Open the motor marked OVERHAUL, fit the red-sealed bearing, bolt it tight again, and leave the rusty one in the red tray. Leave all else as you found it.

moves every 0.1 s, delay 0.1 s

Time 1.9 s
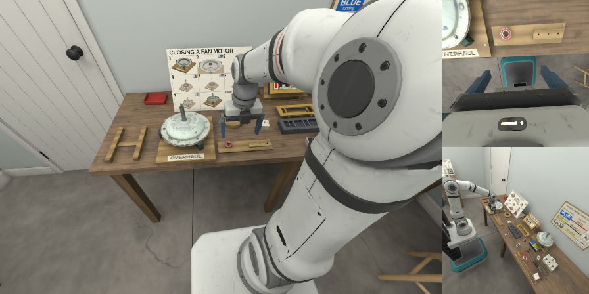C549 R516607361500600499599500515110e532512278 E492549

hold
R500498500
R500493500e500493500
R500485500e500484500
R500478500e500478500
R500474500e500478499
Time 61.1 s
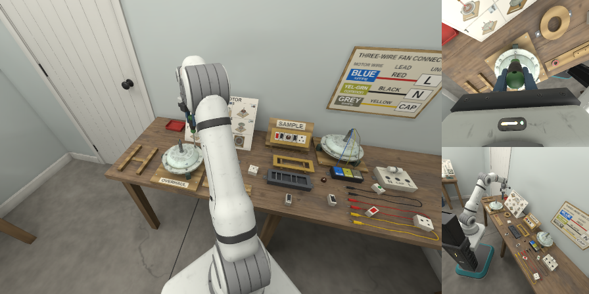C542 R462621427500600500585500447031e492539343 E465543

R500507500501438499500
R500507500501438499500
R500507500501437500500
R500507501500437500500
R500507501500438500500
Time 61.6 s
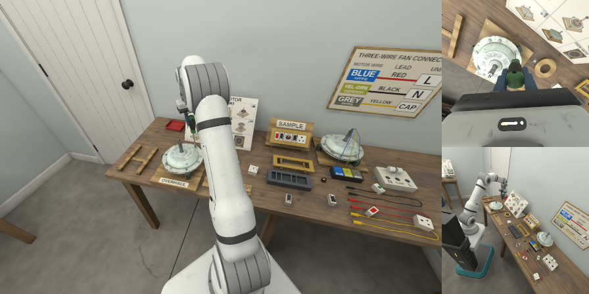C542 R462621427500600500584500554031e491538342 E465543

R500507500500438500500
R500507500501437500500
R500507501500437500500
R500507501500437500500
R500507501500438501500
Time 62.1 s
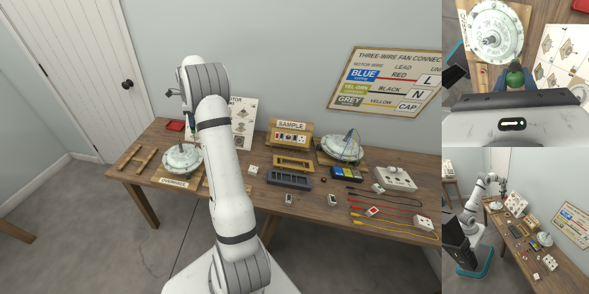C542 R462621427501600500488500599031e492538342 E465543

R500507500500438501500
R499507501500437500500
R499507501500437500500
R499507501499438500500
R499507500499442500500
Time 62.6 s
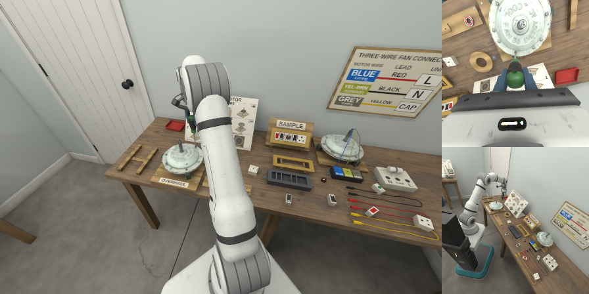C542 R462621427500600501405500532031e492538342 E465543

R499507500499462500500
hold
hold
R500507499499499500500
hold
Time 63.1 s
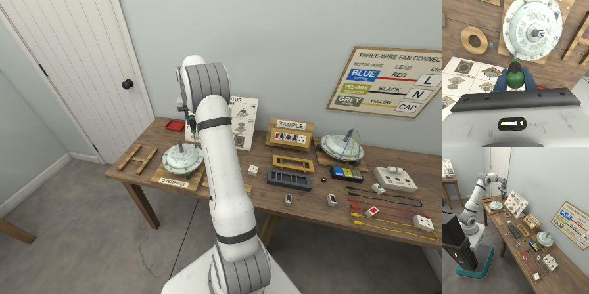C542 R462621427500600501401500489031e492539342 E465543

R500502499
R500498499499503500500
R500497499499524500500
R500497499500547501500
R500499499500558501500
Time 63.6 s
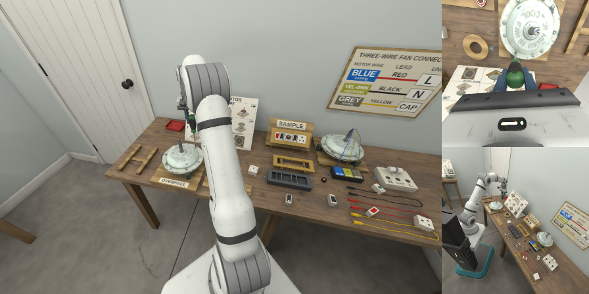C542 R462620427500600500401500512031e492538342 E465543

R500499499499561500500
R500499499499561500500
R500500499500561500500
R500500499500561500500
R499499499500561500500
